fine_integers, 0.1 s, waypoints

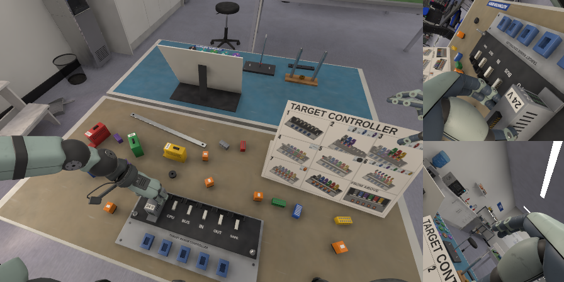R 422 -423 1180, 61 22 -76, 71 26 65, 81, tips 13 -11 103, 20 89 104, 5 90 105, -9 34 56. L 347 179 905, 6 -2 -100, 27 96 -1, 34, tips 12 -16 104, 20 -62 106, 5 -62 106, -9 -37 47. Base. Head 0 53. Camera 127 -1 1492, 61 0 -80, 0 -100 0
42220,-42272,118003,15037,21485,7900,8060,1260,-1060,10321,1970,8893,10430,544,8961,10529,-854,3386,5578,34676,17948,90500,4198,30471,-229,3358,1206,-1558,10371,1966,-6155,10561,520,-6197,10595,-860,-3650,4716,0,0,0,-21,9179

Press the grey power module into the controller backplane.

42211,-42282,118000,15105,21435,7884,8060,1251,-1032,10330,1926,8897,10428,549,8962,10529,-856,3386,5568,34655,17971,91567,4158,30599,-130,4244,1207,-889,10380,1964,-6793,10560,509,-6733,10490,-860,-3550,4916,-25,20,-2,-25,9172
